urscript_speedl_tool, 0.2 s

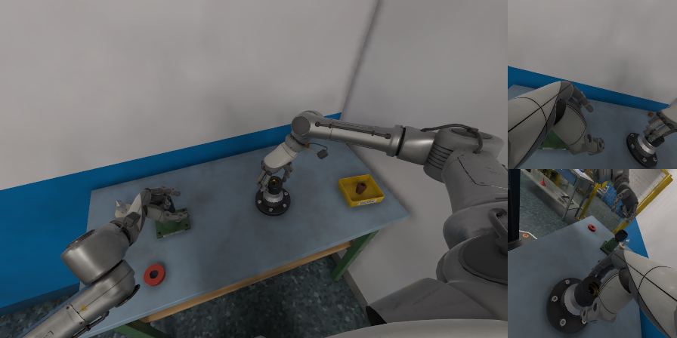R 73 632 500, 1 100 2, -91 1 -41, 58, tips 13 14 134, 26 88 136, 7 88 136, -11 43 71. L -199 537 356, 70 59 41, 50 0 -86, 37, tips 13 -14 134, 17 -87 135, 7 -47 80, -11 -43 71. Base. Head -20 48. Camera 739, 0 75 67, 100 0 0

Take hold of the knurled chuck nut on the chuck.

speedl(in_tool([-0.002, -0.001, 0.001, -0.02, -0.01, -2.06]), a=5) # right
rq_move(111) # right
set_thumb([0.000, 0.000, 0.000]) # right
set_index([0.000, 0.000, 0.000]) # right
set_middle([0.000, 0.000, 0.000]) # right
set_ring([0.000, 0.000, 0.000]) # right
speedl(in_tool([0.000, 0.000, 0.000, 0.00, 0.00, 0.00]), a=5) # left
rq_move(163) # left
set_thumb([0.000, 0.000, 0.000]) # left
set_index([0.000, 0.000, 0.000]) # left
set_middle([0.000, 0.000, 0.000]) # left
set_ring([0.000, 0.000, 0.000]) # left
set_base([0.000, 0.000, 0.00])
set_head([0.00, 0.00])
